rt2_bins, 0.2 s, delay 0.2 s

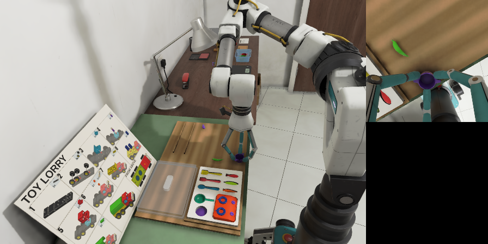R 319 -87 32, 0 0 -100, -86 -51 0, 30, tips 0 -21 200, 19 10 199, -19 11 199. Camera 255 610 699, 30 -76 -58, -95 -30 -9

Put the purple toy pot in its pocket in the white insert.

0 135 147 141 128 127 111 233 128 128 128 128 128 128 128 128 128
